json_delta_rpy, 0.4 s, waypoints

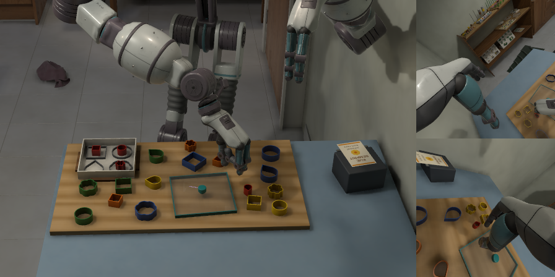R 652 279 883, 0 0 -100, 51 86 0, 20, tips 21 30 153, 23 86 155, 8 54 93. L 714 441 1279, 0 0 -100, -100 0 0, 119, tips 21 13 152, 30 -130 154, 6 -130 154. Base. Camera 2160 613 2077, -79 -21 -58, -27 96 1

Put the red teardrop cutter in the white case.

{"right": {"position": {"x": 5.0, "y": 47.6, "z": -17.2}, "rotation": {"roll": 0.2, "pitch": -0.3, "yaw": 4.8}, "thumb": {"thumb_x": 0.2, "thumb_y": -0.1, "thumb_z": 0.0}, "index": {"index_x": -0.1, "index_y": 0.2, "index_z": 0.0}, "middle": {"middle_x": -0.1, "middle_y": 0.0, "middle_z": 0.1}}, "left": {"position": {"x": -0.1, "y": 0.0, "z": 0.3}, "rotation": {"roll": -0.1, "pitch": -0.1, "yaw": 0.0}}}
